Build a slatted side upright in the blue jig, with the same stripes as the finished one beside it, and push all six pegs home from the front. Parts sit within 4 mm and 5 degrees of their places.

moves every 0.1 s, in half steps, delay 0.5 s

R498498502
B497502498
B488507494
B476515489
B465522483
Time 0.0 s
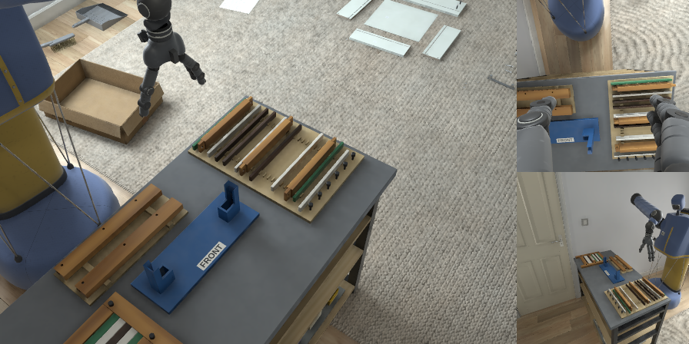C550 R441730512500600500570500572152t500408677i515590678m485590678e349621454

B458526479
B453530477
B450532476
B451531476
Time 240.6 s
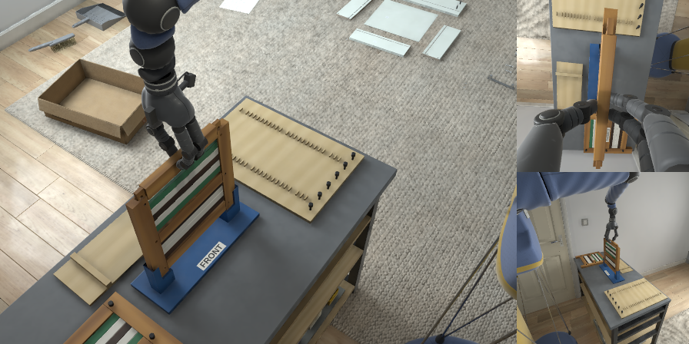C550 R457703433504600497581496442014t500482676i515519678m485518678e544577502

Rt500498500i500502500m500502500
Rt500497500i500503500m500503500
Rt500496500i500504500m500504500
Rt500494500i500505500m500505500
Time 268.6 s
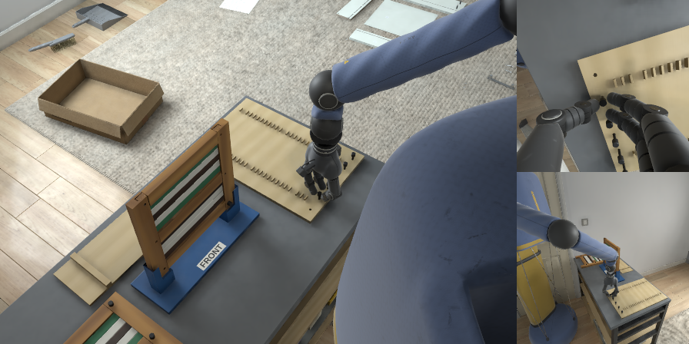C550 R540785474503600503445499583009t500484677i515515678m485515678e624634458

R500496500t500511496i500491497m500495497
R500486498t500511495i500490496
R498474498t500509496
R498466498i500489496
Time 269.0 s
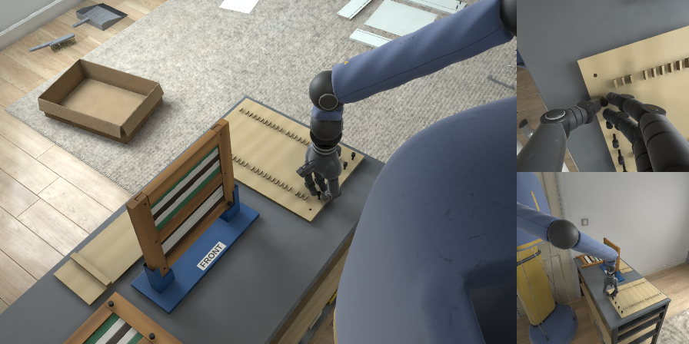C550 R540786473503600503445499583004t500486677i515515679m485510678e624635458

R496462494500500502500
R483460481504502508500e522482505
R467464467507504516500e534490503
R454480450509508524500e544510500
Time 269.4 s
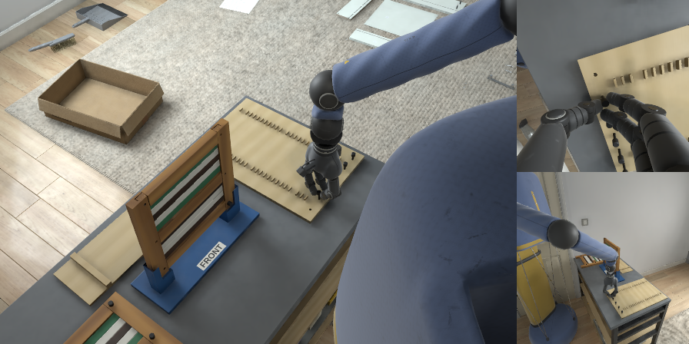C550 R540785474502600503445499583000t500489676i515515679m485505676e624634458

R444494440511510532500e550532494
R438500436513508534500e550544490
R438500436513508534500e547552486
R438502434513510534500e545562482
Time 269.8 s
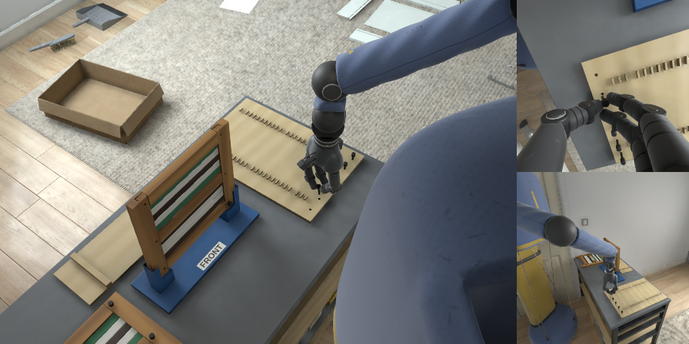C550 R539777472500600505445496584000t500489676i515515679m485505676e628630459

R436502436513510536500e539566479
R436504434513508536500e535572475
R438504434515508537500e527576471
R438502434515510537500e515574471
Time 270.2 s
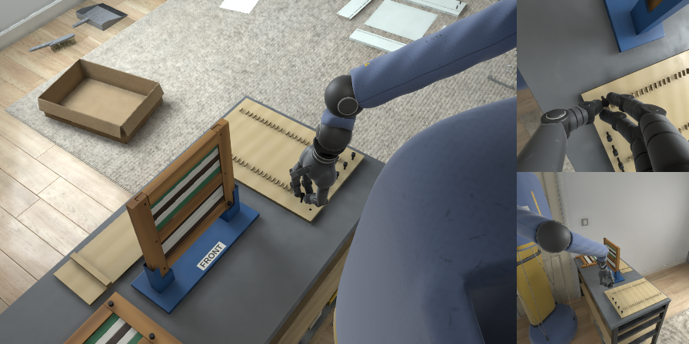C550 R527774461479597514453478586000t500490676i515515679m485505676e637634458

R438504434515510537500e501576468
R440504438513510534500e487574468
R440504438513508534500e469572467
R442506440515508535500t500507497i500488495e451572464
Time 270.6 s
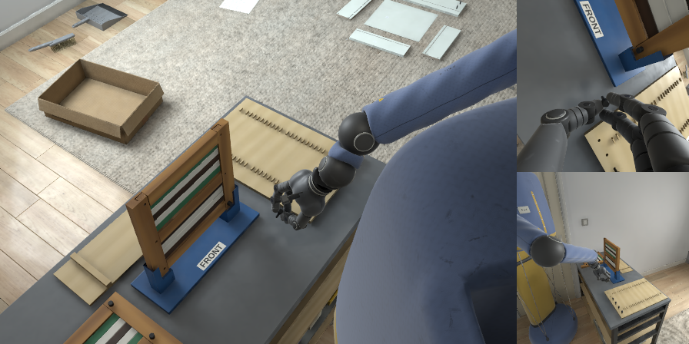C550 R512775447457587525468459585000t500490676i515515679m485505676e644648454

R444506442515508533500e438576458
R442506440515510535500e428584447
R438506436515510537500e420594433
R434506434515510537500e417604417
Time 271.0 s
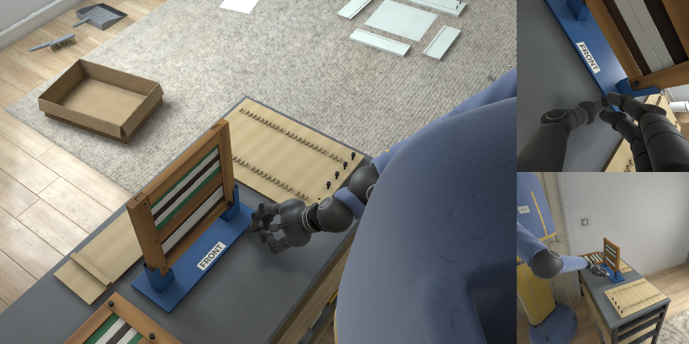C550 R498775434439570537486445583000t500490676i515515679m485505676e643663448

R434504436517510535500e419604405
R434506434517512535500e418604391
R434506436517512537500e420598381
R432504441515510535500e437596374
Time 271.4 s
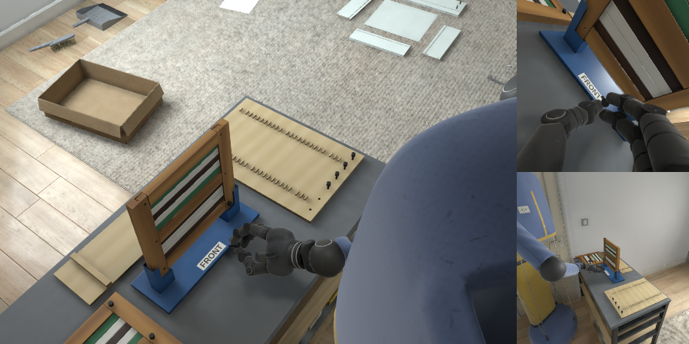C550 R486776421427550546506437577000t500489676i515515678m485505676e630679439

R432502455513510529500e461590370
R443502478509506518500e480568395
R458500500506502510500e494538438
R476502511e501518472
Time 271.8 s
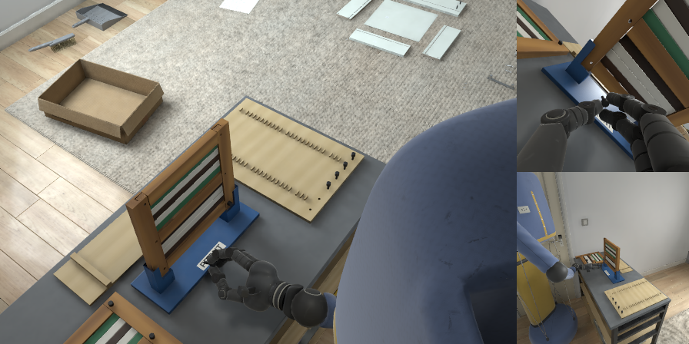C550 R471776408421525556528434570000t500489676i515515678m485505676e613700420

R490502508e502508490
hold
hold
hold
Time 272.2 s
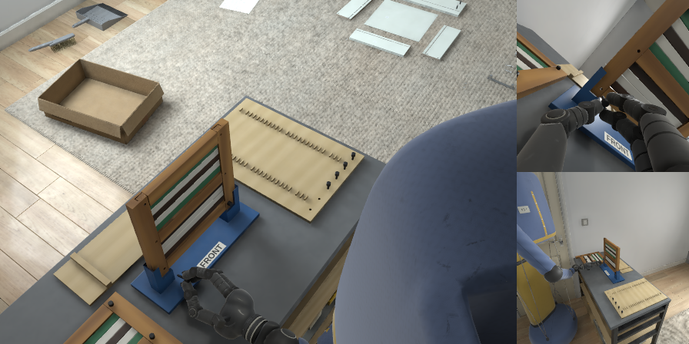C550 R457776399421504562546436562000t500489676i515515678m485505676e603718395

hold
hold
hold
R498498498e508506492
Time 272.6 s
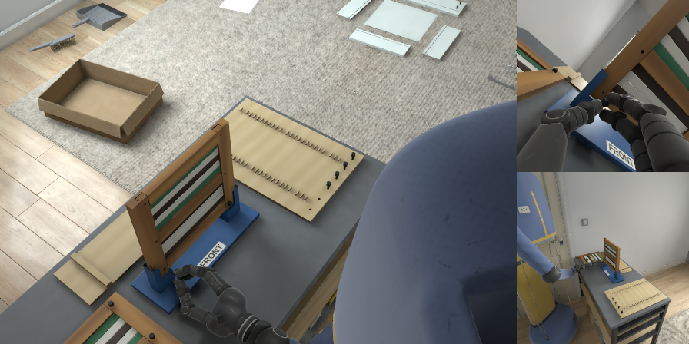C550 R454777401422502562547436561000t500489676i515515678m485505676e604721391

Re525520475
Re535528463
Re538530459
Re536530457
R500498500e534528455
Re534526451
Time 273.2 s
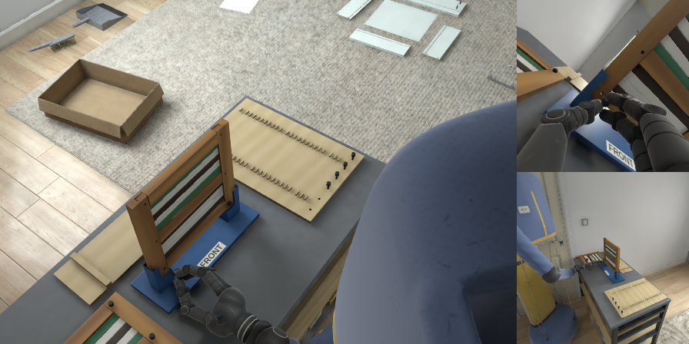C550 R454777401422502562547436561000t500489676i515515678m485505676e604721390

Re530526449
Re526524449
Rt500506498i500487495e524524447
Re522522445
